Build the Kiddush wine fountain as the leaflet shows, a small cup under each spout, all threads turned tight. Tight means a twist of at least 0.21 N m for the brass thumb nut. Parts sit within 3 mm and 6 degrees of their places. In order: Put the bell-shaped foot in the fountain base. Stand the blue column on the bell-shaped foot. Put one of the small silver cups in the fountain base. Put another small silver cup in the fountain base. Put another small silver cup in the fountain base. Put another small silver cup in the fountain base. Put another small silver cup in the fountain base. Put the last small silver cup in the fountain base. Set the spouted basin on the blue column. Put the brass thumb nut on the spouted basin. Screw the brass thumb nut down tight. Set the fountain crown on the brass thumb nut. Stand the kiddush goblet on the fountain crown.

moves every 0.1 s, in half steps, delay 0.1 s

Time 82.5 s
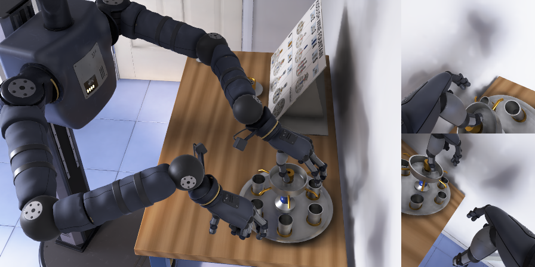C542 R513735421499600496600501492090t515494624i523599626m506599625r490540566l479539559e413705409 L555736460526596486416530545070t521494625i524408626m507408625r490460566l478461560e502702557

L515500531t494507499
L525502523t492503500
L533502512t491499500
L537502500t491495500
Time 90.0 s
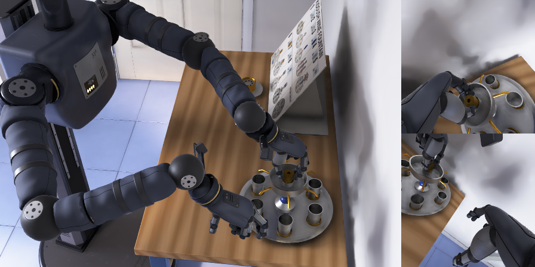C542 R513735421498600496600501492090t515494624i523599626m506599625r490540566l479539559e413705409 L549740467500600500401500488018t515472624i525439625m506439625r490460562l479460556e493693540

L500496500500526500500r500500497l500500498
L500498500500552500500
L500498500500564500500r500499497l500499498e541504567
L500498500499566502500
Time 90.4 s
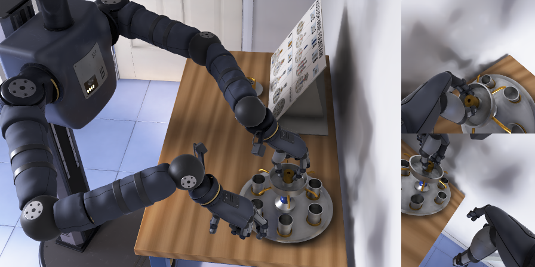C542 R513735421498600496600501492090t515494624i523599626m506599625r490540566l479539559e413705409 L549739467501600501401501513018t515472624i524439626m507439625r490460559l479460554e497694546

L500498500499566502500t504472490i497516494m499513494l500499498
L499498502500566500500t503474491m499512495r499499499
L499498502500562500500t502477492i498514495m499510495l500499499
L499498502500556500500t501475492i498515495m499511495r500498499l500499499
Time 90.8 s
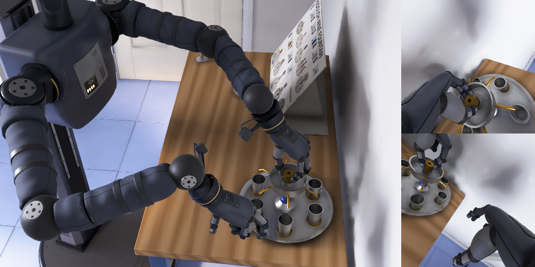C542 R513735421498600496600501492090t515494624i523599626m506599625r490540566l479539559e413705409 L550739467501600500418500557019t517472624i524438626m506440625r490459557l478459552e503696557

L499498502500552500500t501472490i497517494m499512494
L499498502500552500500t500469488i497519493m500513494
L499498502499552502500
L499498502499552502500t499470488
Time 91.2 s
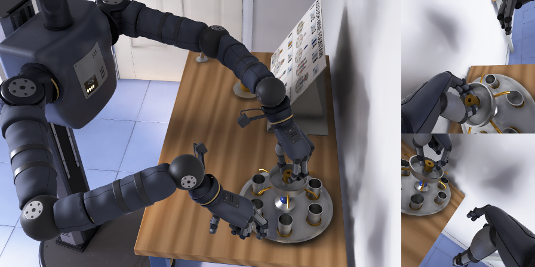C542 R513735421498600496600501492090t515494624i523599626m506599625r490540566l479539559e413705409 L550739467500600500446500584018t519472624i525438626m506440625r490457556l478458551e504698561

L497498500500554500500t498470488i495518493m499513493
L497498500501550498500
L497498500500532500500
L497498500500514500500
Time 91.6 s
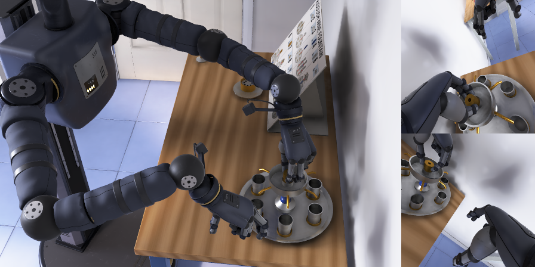C542 R513735421498600496600501492090t515494624i523599626m506599625r490540566l479539559e413705409 L550740467500600500475500597017t520471624i525438626m505440625r490457556l478458551e503699558

Lt495471489
hold
Lt497478493i497515495m500509496
L499496502t498492498i499505499m500503499
Lt500501500i500499500m500499500
Lt500502500i500498500m500498500
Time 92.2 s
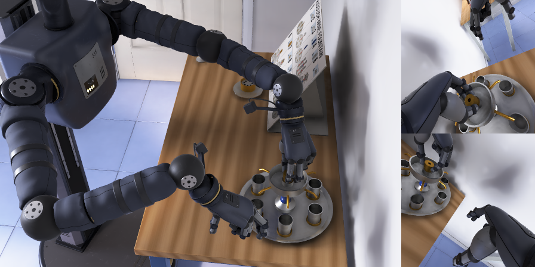C542 R513735421498600496600501492090t515494624i523599626m506599625r490540566l479539559e413705409 L549739467500600500481500598018t520471624i524437626m504440625r490457556l478458551e502699556

L499498502t500503500i500497500m500497500
Lt500504500i500496500m500496500
L499500502500494500500t498508500i499491499m501489500r500500503l500502504
L500500500500466500500t497505500i499493499m502488500r500501504l500501503e512496521
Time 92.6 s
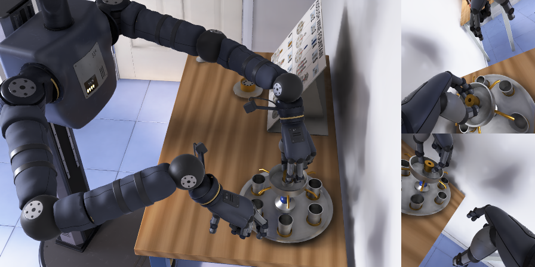C542 R513735421498600496600501492090t515494624i523599626m506599625r490540566l479539559e413705409 L549739467500600500481500598025t520475624i525434626m504436625r490457556l478458551e502699556

L502500501500436500500t496502500m502493500r500502507l501502505
L499500502500420500500i500499500m501499500r500501504l500500503
L497500500500416500500r499499503l500500503
L498500499499412502500r500500502l500500502
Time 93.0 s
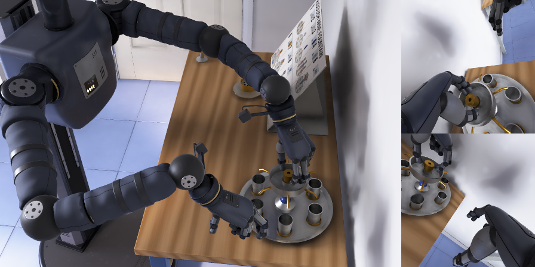C542 R513735421498600496600501492090t515494624i523599626m506599625r490540566l479539559e413705409 L549739468500600500446500584038t516480624i524427625m506426625r490459562l478460556e505698561

L500500497499410502500t499500500r500500502e484482461
L501500498500410500500l501500501
L500498500500410500500r500501501l501500501
L498498499500434500500r500501501
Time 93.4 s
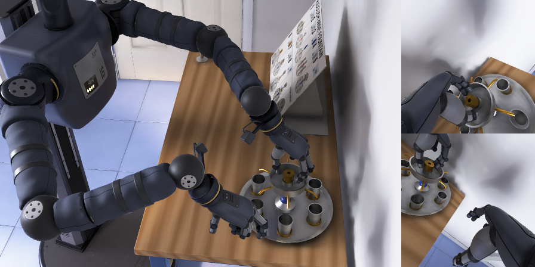C542 R513735421498600496600501492090t515494624i523599626m506599625r490540566l479539559e413705409 L550739467500600500406500534038t515479624i524427626m506427625r490459564l478460558e502695554

Lr500501501l500501501
hold
hold
L499502502t500498500i500502500m500502500
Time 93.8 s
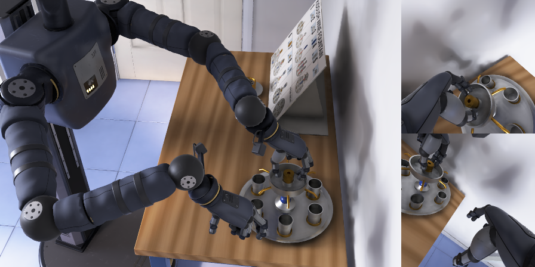C542 R513735421498600496600501492090t515494624i523599626m506599625r490540566l479539559e413705409 L549739467500600500400500506038t515479624i524427626m506427625r490460566l479461559e497694546

L499502502502500501500t500495500i500506500m500505500
Lt500495500m500505500
Lt500495500i500506500m500505500
L500500500t500496500i500506500m500505500
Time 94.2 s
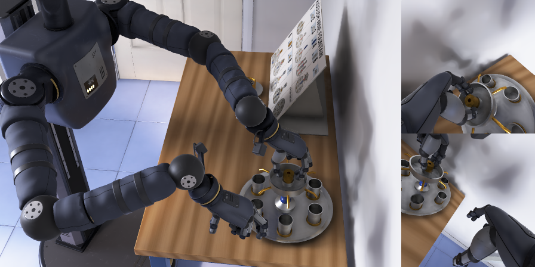C542 R513735421498600496600501492090t515494624i523599626m506599625r490540566l479539559e413705409 L549740468500600500400500506029t515476624i524432626m506431625r490460566l478461559e497694546

Lt500501500i500506500m500505500
Li500506500m500505500
Li500501500m500505500
Lm500505500
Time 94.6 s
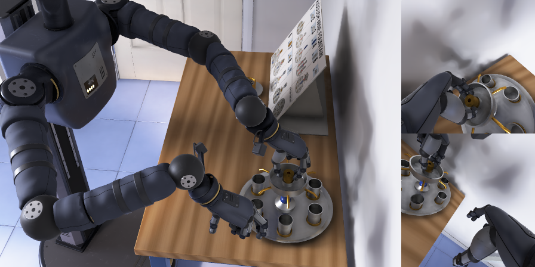C542 R513735421498600496600501492090t515494624i523599626m506599625r490540566l479539559e413705409 L549739468500600500400500506024t515475625i524437626m506437625r490460566l478461559e497694546

Lt501491498i499506498m500503498
Lt502477494i498513496m500508496r500500498l501499498
Lt503471490i497516494m499512493r500500497
Lt503474491i497514495m499512494r500500497l501500497
Li497515495r500500497l500500498
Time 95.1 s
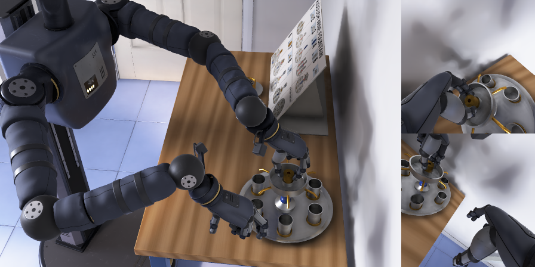C542 R513735421498600496600501492090t515494624i523599626m506599625r490540566l479539559e413705409 L549740468500600500400500506019t514473624i524439626m506439625r490460564l479460558e497694546

Lt504473491i498516494m500513494r500500497l500500498
Lt505470489i497518493m499514493r500500497l500500498
Lt505471490i497517494m499514494r500500497l501499498
L498498499500502500500t504475492i497515495m499512495l500499498
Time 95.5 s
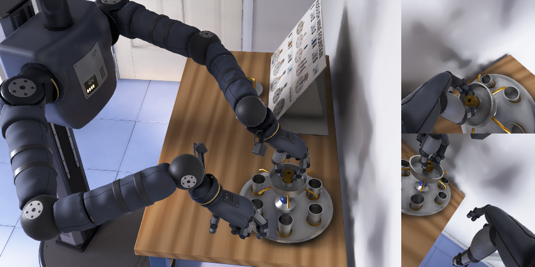C542 R513735421498600496600501492090t515494624i523599626m506599625r490540566l479539559e413705409 L550740468500600500400500506019t514473624i524439626m507440625r490460561l479460555e497694546

L499498502500518500500t505471490i497517494m500513494r500499497l500499498
L499498502500534500500t505473490i497516494m500512494l500500498e521496535
L500498500500544500500t504475491i497515494l500499498
L498498499500546500500t502473491i497517494r499499499
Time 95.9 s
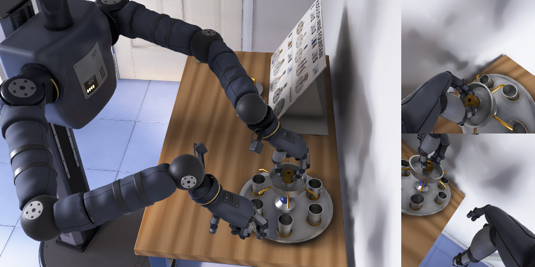C542 R513735421498600496600501492090t515494624i523599626m506599625r490540566l479539559e413705409 L550740468500600501402500518018t516473624i524439626m506440625r491459557l479459552e500694550

L497498498499546502500t500470488i497519492m499512494
L497498498499544502500t498466486i497521491m499513493r499498499
L497498498500546500500t497465485i497523490
L497498498500544500500
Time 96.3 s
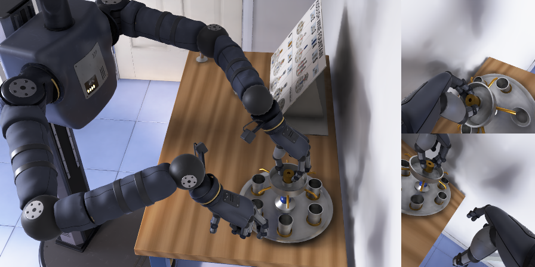C542 R513735421498600496600501492090t515494624i523599626m506599625r490540566l479539559e413705409 L550740468500600501413499549017t520472624i524438626m505442624r490458556l478458551e503695557

L497498498500528500500i494522491m500512494
hold
Lt495467485i490518492
hold
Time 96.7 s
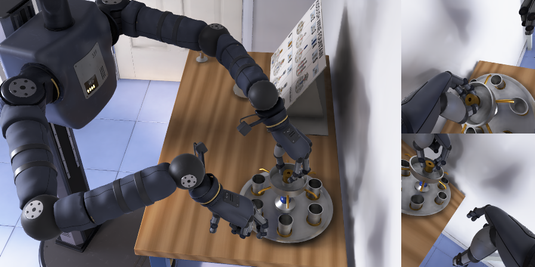C542 R513735421498600496600501492090t515494624i523599626m506599625r490540566l479539559e413705409 L550740468500600501425500566015t520471624i529440625m504442624r490457556l478458551e504696559

L498498499499502502500t495468486i493521491
L500498500499514502500
L498498499499528502500t495468486m501514493
L498498499499536502500
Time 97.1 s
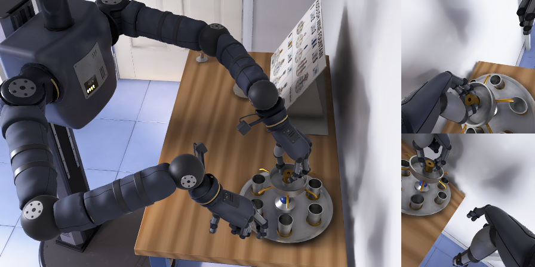C542 R513735421498600496600501492090t515494624i523599626m506599625r490540566l479539559e413705409 L550740468500600501427500569014t520470624i529440625m504442625r490457556l478458551e504697560

L498498499499534502500
L498498499500522500500t493468486i491521491
hold
hold
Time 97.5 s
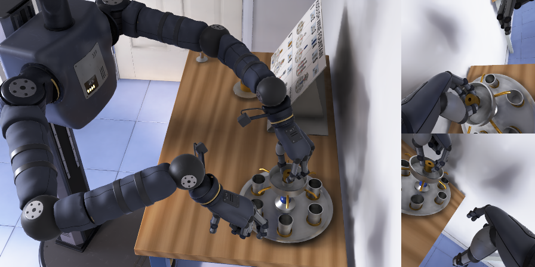C542 R513735421498600496600501492090t515494624i523599626m506599625r490540566l479539559e413705409 L550740468500600500443500582014t520470624i529441625m503443624r490457556l478458551e505698561

L498498499500516503500
L498498499500532503500
L498498499500538500500t492468486i490521490m502513493
L497498500500536500500
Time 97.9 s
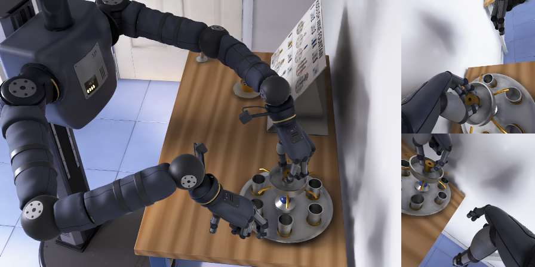C542 R513735421498600496600501492090t515494624i523599626m506599625r490540566l479539559e413705409 L550740468500600501452499588014t520470624i530441625m503443624r490457556l478458551e504698560

L496498499500524500500t491467485i489522489m502512493
hold
Li490524488m501511494
Lt490468486i494527488
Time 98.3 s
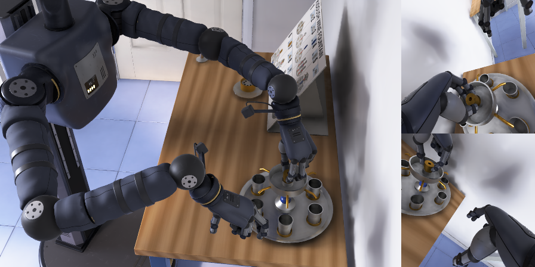C542 R513735421498600496600501492090t515494624i523599626m506599625r490540566l479539559e413705409 L550740468501600500467500594016t520471624i526437626m505443625r490457556l478458551e504699559

Lt497477492i497520493m500508496
Lt496491498i501508498m500503499
L493500500t499500500i503500500m500499500
Lt500501500i501499500m500497500
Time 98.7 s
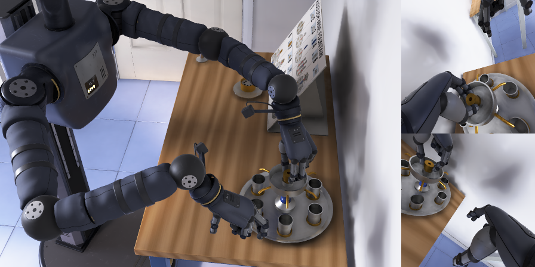C542 R513735421498600496600501492090t515494624i523599626m506599625r490540566l479539559e413705409 L550740468501600500467500594017t520471624i523435626m505443624r490457556l478458551e504699559

L493498500t500503500i500498500m500496500
L496480499502500501500t500504499i500497499m500495500e501480498
L496462505502496501500t497510500i499490499m501484500r500502504l501502502
L493458527500490500500t496517500i499483499m501476499r500501504l501502505
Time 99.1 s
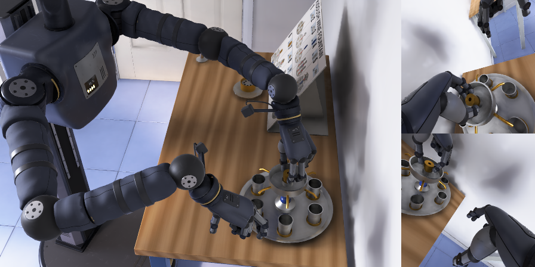C542 R513735421498600496600501492090t515494624i523599626m506599625r490540566l479539559e413705409 L550738468500600501468500595025t520475624i525433626m505438625r490457556l478458551e504698559

L493466557500482500500t496517501i499482500m501476500r500502507l501502505
L491480590499474502500m501487500l500501502
L488492615499466502500t498505500r500501505l500500502
L483502629502460501500r500500502l500500502
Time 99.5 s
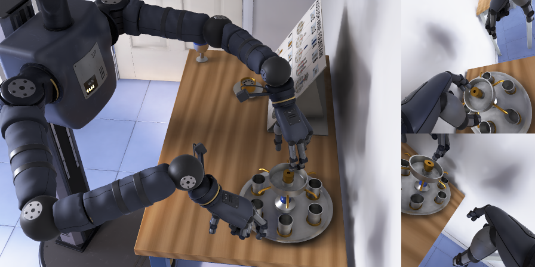C542 R513735421498600496600501492090t515494624i523599626m506599625r490540566l479539559e413705409 L548731478500600500457500590066t516493625i524413626m506412625r490460563l479461556e508695573

L482506633502456501500r500500502
L482512633502452501500l500500502e492502623
L482518633500450503500e483500619
L482522633500448503500
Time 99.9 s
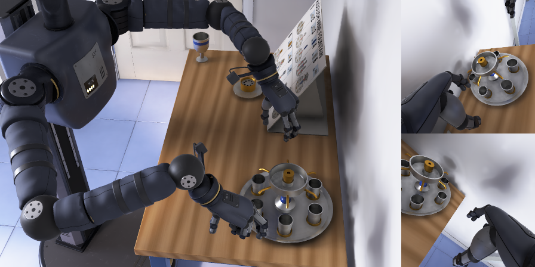C542 R513735421498600496600501492090t515494624i523599626m506599625r490540566l479539559e413705409 L544732505500600500431500572068t515494624i524412626m507412625r490460566l478461558e509697601

L482524633502448501500l501500501
L484522631502448501500
L484524631502446501500
L485528630502446501500
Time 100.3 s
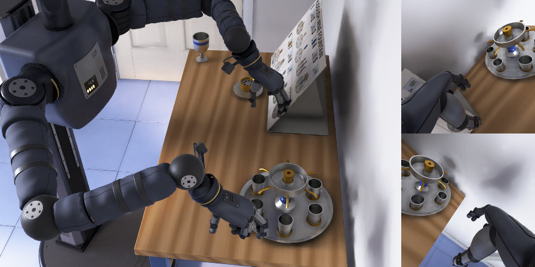C542 R513735421498600496600501492090t515494624i523599626m506599625r490540566l479539559e413705409 L541737533500600499409500542068t515494624i524412626m507412625r490460566l479461559e503698623

L485532630502448501500e449496584
L484532631502450501500
L485532630502450501500
L483538629499452502500
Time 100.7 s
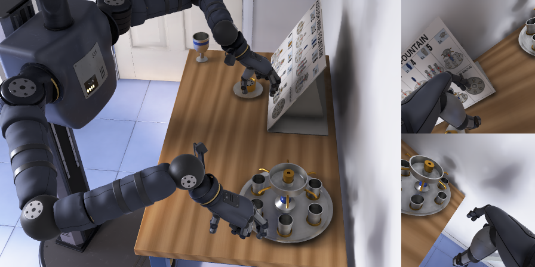C542 R513735421498600496600501492090t515494624i523599626m506599625r490540566l479539559e413705409 L537743561500600499400500505068t515494624i524412626m507412625r490460566l479461560e492698642

L484540624500456500500
L484542614502462501500
L487542599502468501500
L490540572502476501500
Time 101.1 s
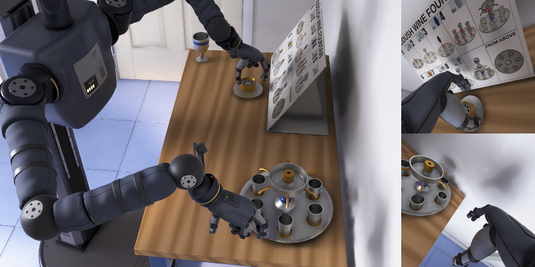C542 R513735421498600496600501492090t515494624i523599626m506599625r490540566l479539559e413705409 L534751587500600499404499473068t515494624i524412626m507412625r490460566l479461560e478697656

L495534544500484500500
L499520519500492500500
hold
hold
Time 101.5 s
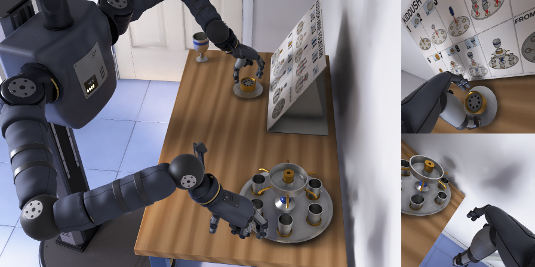C542 R513735421498600496600501492090t515494624i523599626m506599625r490540566l479539559e413705409 L532758598500600498408499460068t515494624i524412626m507412625r490460566l479461560e472695660

hold
L503516500503500500500t500495500i500503500m500505501
L506532499
L503532500m500505500
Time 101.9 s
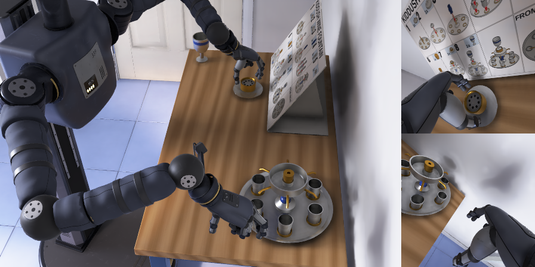C542 R513735421499600496600501492090t515494624i523599626m506599625r490540566l479539559e413705409 L533760598500600500408500460063t515492624i524414626m507414625r490460566l479461560e472696659

L500520500t500496500i500503500m500505500
L500510500t500496500m500505500
Lt500496500i500503500m500505500
L500500500t500496500i500504500m500505500
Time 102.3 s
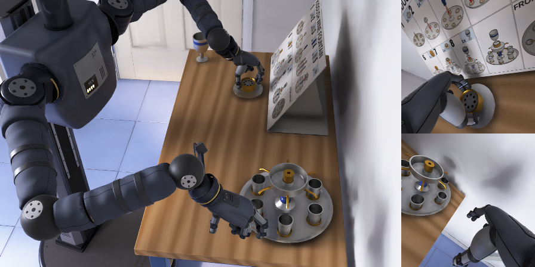C542 R513735421498600496600501492090t515494624i523599626m506599625r490540566l479539559e413705409 L533764598500600500408500460054t515487624i524417626m507420626r490460566l479461560e473697659

Lt500501500i500504500m500501500
Li500505500
Li500506500
Li500506500
Lt500497500i500502500m500502500
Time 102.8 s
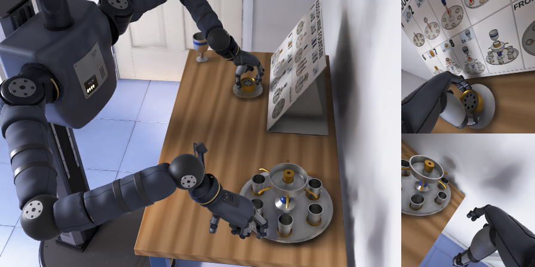C542 R513735421498600496600501492090t515494624i523599626m506599625r490540566l479539559e413705409 L533764598500600500408500460051t515488625i524423626m507421626r490460566l479461560e473697659

Lt500490499i500503499m500505499r500499499l500500499
L500496500t501485498i499505498m500507498r500500497l500500497
L501476496t501484498i499507498l501500497
L502452487500504500500t501484498i499508499m500508498r500500497
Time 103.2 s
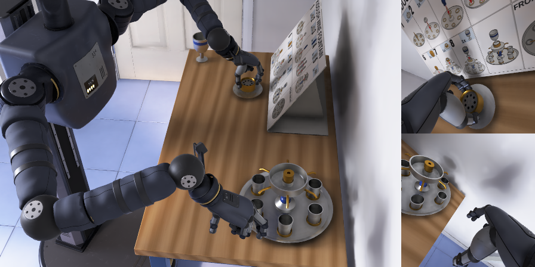C542 R513735421498600496600501492090t515494624i523599626m506599625r490540566l479539559e413705409 L533764598500600500408500460048t515486624i524424625m507423625r490460564l479461558e473697659

L505434459500508500500r500500497l501499498
L508426427500514500500l500500498e545498469
L512428398500518500500r500500497l500500498
L516434383501520498500l500500498
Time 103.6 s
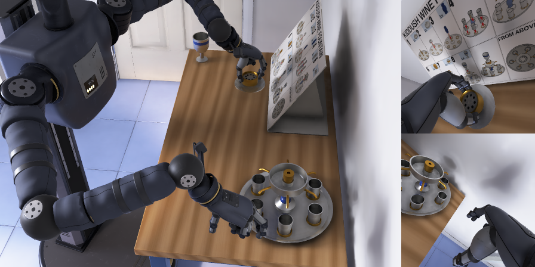C542 R513735421499600496600501492090t515494624i523599626m506599625r490540566l479539559e413705409 L534752590500600500406500465047t515486624i524424625m507423625r490460561l479460555e478697655

L515444377502520501500r500499497l500499498
L514450375500522500500
L516456373500524500500
L517458371500524500500r500499498l500499498e561490399
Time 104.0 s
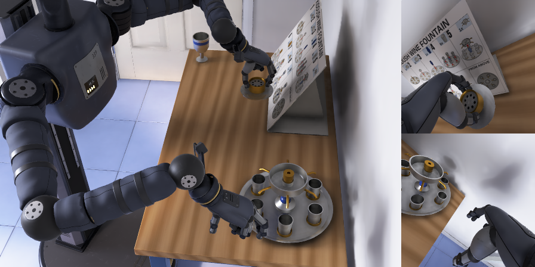C542 R513735421498600496600501492090t515494624i523599626m506599625r490540566l479539559e413706409 L538738561500600500402500482047t515486624i524424625m507423625r490459558l479460553e494698638

L515462370498524499500
L515464370498524499500
L515468370500526500500r499498499
L516470369500526500500e527480391
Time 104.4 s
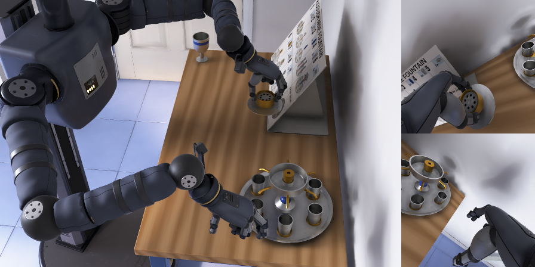C542 R513735421498600496600501492090t515494624i523599626m506599625r490540566l479539559e413705409 L541730533500600501400500500047t515486624i524424625m507423625r490459556l478459551e506696616

L515474367498524499500
L516476369498524499500
L516480369498524499500
L518484367498522499500
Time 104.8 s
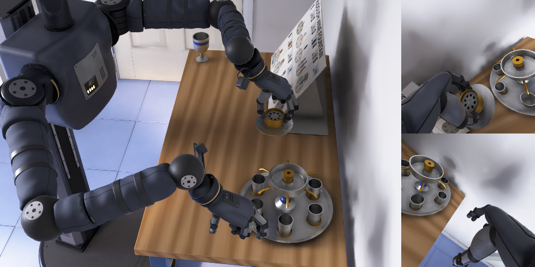C542 R513735421498600496600501492090t515494624i523599626m506599625r490540566l479539559e413706409 L545725505499600501402499518047t515486624i524424625m507423625r490457556l478459551e510693592

L516490366497520498500e483484384
L515498370497518498500e474484382
L514510389498516499500e469494396
L512522412500512497500e467502412
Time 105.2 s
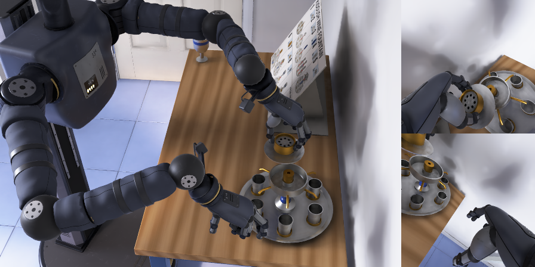C542 R513735421498600496600501492090t515494624i523599626m506599625r490540566l479539559e413705409 L548724477499600501405499532047t515486624i524424625m507423625r490457556l478459551e507689566

L510532448500508497500
L506536477498504499500
L504526498
hold
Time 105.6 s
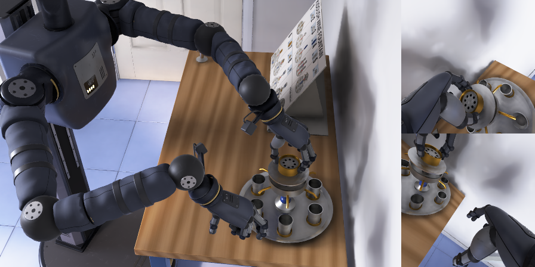C542 R513735421498600496600501492090t515494624i523599626m506599625r490540566l479539559e413705409 L549730467500600501407499537047t515486624i524424625m507423625r490457556l478459551e501691553

L502500501498500499500
hold
hold
L502506501
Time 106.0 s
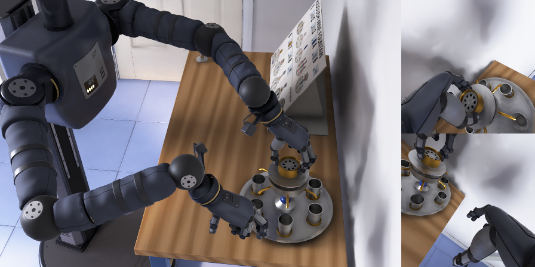C542 R513735421498600496600501492090t515494624i523599626m506599625r490540566l479539559e413705409 L549731467500600500407500537047t515486624i524424625m507423625r490457556l478459551e502692553

L503516500
L503518500
L500512500
L500506500
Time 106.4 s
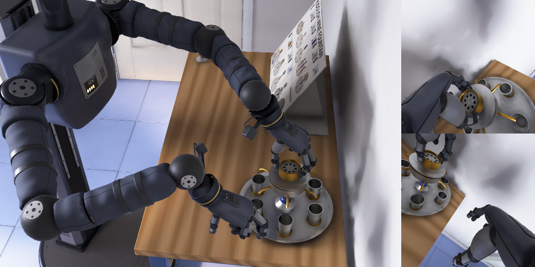C542 R513735421498600496600501492090t515494624i523599626m506599625r490540566l479539559e413705409 L550734467500600500407500538047t515486624i524424625m507423625r490457556l478459551e501693553

L500504500
hold
hold
hold
L500500500t501492499i500504499m500504499
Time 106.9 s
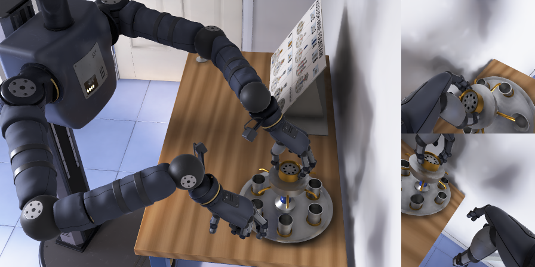C542 R513735421498600496600501492090t515494624i523599626m506599625r490540566l479539559e413705409 L550735467500600500407500537047t515486624i524425625m507424625r490457556l478459551e501694553

Lt500499500i500499500m500500501
Lt500501500i500498500m500498500
L499496502t500502500i500497500m500497500
L499478502500502500500t500503500i500496500m500496499
L498460506502504501500t500507500i500491500m500492500r500501502l500501501
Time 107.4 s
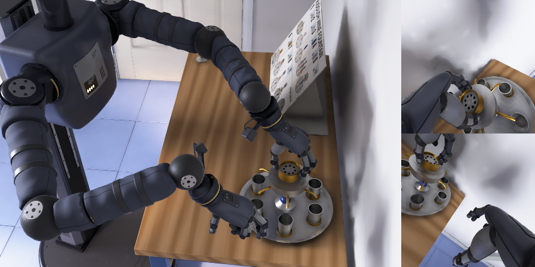C542 R513735421498600496600501492090t515494624i523599626m506599625r490540566l479539559e413705409 L549734467500600500407500538053t515489624i524422625m507421625r490457556l478459551e501694553

L492452529502508501500t500509500i500488500m500488500r501503503l501503503
L482456556499514502500r500502506l501502505
L475464588498520503500r500501504e539496613
L468474613498526506500t500501500e536504635
